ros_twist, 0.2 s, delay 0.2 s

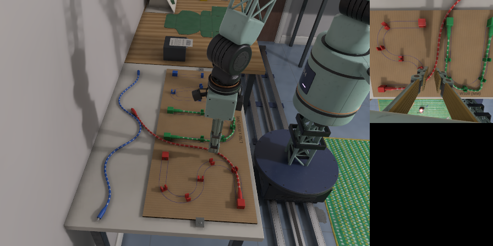R 576 466 54, -1 1 -100, -14 -99 -1, 23. Camera 677 1102 757, 0 -72 -70, -100 -4 4

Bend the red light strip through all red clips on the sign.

twist: {linear: {x: 0.003, y: -0.003, z: -0.001}, angular: {x: 0.00, y: 0.02, z: -0.06}}
gripper: {position: 0.023}
